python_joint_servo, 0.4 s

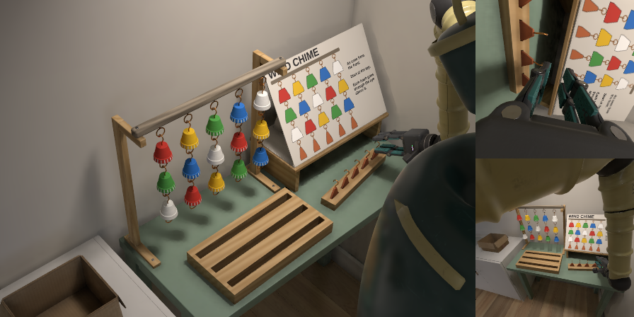R joints 105 26 -21 100 -52 73 -69, 718 -537 135, 86 26 -43, 45 -2 89, 26. Torso joints 826. Camera -308 685 1403, 63 -42 -66, -55 -83 1
arm.servo_j([1.828, 0.458, -0.372, 1.753, -0.899, 1.281, -1.200])
arm.gripper.move(0.026)
torso.move(0.826)

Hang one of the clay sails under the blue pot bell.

arm.servo_j([1.846, 0.525, -0.339, 1.735, -0.959, 1.229, -0.936])
